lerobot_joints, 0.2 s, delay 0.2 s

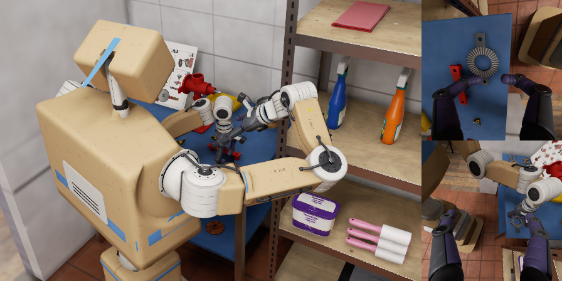R joints 84 30 -57 101 -75 25 151, 356 -31 336, -18 76 -63, 96 28 7, 126, tips 0 -74 146, 0 74 147. L joints 43 -13 -7 63 -38 -104 65, 494 117 74, 9 3 -100, -96 -26 -10, 30, tips 0 23 130, 0 -23 131. Torso joints 541. Base. Camera -458 -841 1104, 55 61 -57, 73 -69 -2
{"right_j1.pos": 83.5, "right_j2.pos": 29.8, "right_j3.pos": -56.8, "right_j4.pos": 100.7, "right_j5.pos": -74.9, "right_j6.pos": 25.0, "right_j7.pos": 151.1, "right_grip.pos": 100, "right_thumb_x.pos": 0.0, "right_thumb_y.pos": -74.4, "right_thumb_z.pos": 146.1, "right_index_x.pos": 0.0, "right_index_y.pos": 73.6, "right_index_z.pos": 146.7, "left_j1.pos": 42.7, "left_j2.pos": -13.5, "left_j3.pos": -6.6, "left_j4.pos": 62.5, "left_j5.pos": -37.6, "left_j6.pos": -103.8, "left_j7.pos": 65.3, "left_grip.pos": 24, "left_thumb_x.pos": 0.0, "left_thumb_y.pos": 23.5, "left_thumb_z.pos": 130.1, "left_index_x.pos": 0.0, "left_index_y.pos": -23.4, "left_index_z.pos": 130.9, "t1.pos": 541.3, "forward.pos": 0.0, "left.pos": 0.0, "turn_left.pos": 0.0}

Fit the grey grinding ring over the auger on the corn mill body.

{"right_j1.pos": 83.5, "right_j2.pos": 29.8, "right_j3.pos": -56.7, "right_j4.pos": 100.8, "right_j5.pos": -74.9, "right_j6.pos": 25.1, "right_j7.pos": 151.1, "right_grip.pos": 100, "right_thumb_x.pos": 0.0, "right_thumb_y.pos": -74.4, "right_thumb_z.pos": 146.1, "right_index_x.pos": 0.0, "right_index_y.pos": 73.6, "right_index_z.pos": 146.8, "left_j1.pos": 46.3, "left_j2.pos": -13.2, "left_j3.pos": -5.3, "left_j4.pos": 52.0, "left_j5.pos": -34.8, "left_j6.pos": -99.9, "left_j7.pos": 63.0, "left_grip.pos": 24, "left_thumb_x.pos": 0.0, "left_thumb_y.pos": 23.7, "left_thumb_z.pos": 130.5, "left_index_x.pos": 0.0, "left_index_y.pos": -23.3, "left_index_z.pos": 130.8, "t1.pos": 541.3, "forward.pos": 0.0, "left.pos": 0.0, "turn_left.pos": 0.0}
